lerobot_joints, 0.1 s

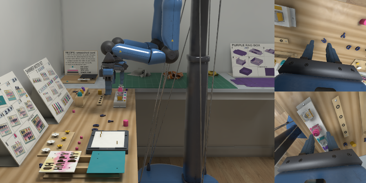R joints -41 0 102 0 -102 149, 348 16 125, 0 0 -100, 95 -30 0, 40. L joints 8 -8 110 0 -103 -8, 383 258 126, 0 0 -100, 1 100 0, 40. Torso joints 816. Base. Camera 250 1958 536, -1 -97 -23, -100 1 1
{"right_j1.pos": -40.9, "right_j2.pos": -0.1, "right_j3.pos": 102.3, "right_j4.pos": -0.1, "right_j5.pos": -102.1, "right_j6.pos": 148.5, "right_grip.pos": 43, "left_j1.pos": 7.9, "left_j2.pos": -7.6, "left_j3.pos": 110.3, "left_j4.pos": 0.0, "left_j5.pos": -102.8, "left_j6.pos": -8.2, "left_grip.pos": 43, "t1.pos": 815.8, "forward.pos": 0.0, "left.pos": 0.0, "turn_left.pos": 0.0}

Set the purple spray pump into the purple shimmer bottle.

{"right_j1.pos": -35.3, "right_j2.pos": 4.5, "right_j3.pos": 100.9, "right_j4.pos": 0.0, "right_j5.pos": -105.3, "right_j6.pos": 119.0, "right_grip.pos": 43, "left_j1.pos": 7.9, "left_j2.pos": -7.5, "left_j3.pos": 110.2, "left_j4.pos": 0.0, "left_j5.pos": -102.8, "left_j6.pos": -8.2, "left_grip.pos": 43, "t1.pos": 815.8, "forward.pos": 0.0, "left.pos": -0.1, "turn_left.pos": 0.0}
